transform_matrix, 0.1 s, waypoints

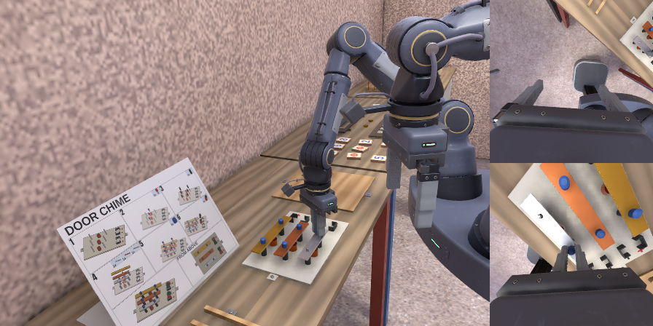R 423 -100 56, 0 0 -100, 42 -91 0, 14. L 349 303 359, 0 0 -100, 0 -100 0, 110. Base. Camera 561 829 651, 5 -92 -38, -100 -1 -9
right matrix: 0.905 0.425 -0.001 0.423 0.425 -0.905 0.001 -0.100 0.000 -0.002 -1.000 0.056; gripper: 0.014
left matrix: 1.000 0.000 -0.002 0.349 0.000 -1.000 0.000 0.303 -0.002 0.000 -1.000 0.359; gripper: 0.110
base: 0.000 0.000 0.000

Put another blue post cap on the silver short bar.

right matrix: 0.903 0.430 -0.001 0.423 0.430 -0.903 0.002 -0.100 0.000 -0.002 -1.000 0.055; gripper: 0.021
left matrix: 1.000 0.000 -0.001 0.350 0.000 -1.000 0.000 0.302 -0.001 0.000 -1.000 0.359
